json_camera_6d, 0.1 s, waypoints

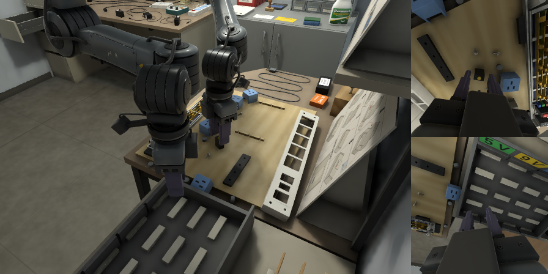R -56 90 540, 3 78 63, -1 63 -78, 31. L 39 -5 764, 3 78 63, -49 -54 69, 40. Base. Camera 531, -3 -78 -63
{"right": {"position": [-0.056, 0.090, 0.540], "rotation": [0.999, -0.016, -0.029, -0.013, 0.630, -0.777], "gripper": 0.031}, "left": {"position": [0.039, -0.005, 0.764], "rotation": [-0.872, 0.327, -0.363, -0.488, -0.538, 0.687], "gripper": 0.040}, "base": [0.000, 0.000, 0.000]}

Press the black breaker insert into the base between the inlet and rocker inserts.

{"right": {"position": [-0.056, 0.090, 0.540], "rotation": [1.000, -0.018, -0.022, -0.006, 0.630, -0.777], "gripper": 0.031}, "left": {"position": [0.040, 0.003, 0.770], "rotation": [-0.870, 0.326, -0.368, -0.491, -0.534, 0.688], "gripper": 0.040}, "base": [0.000, 0.000, 0.000]}
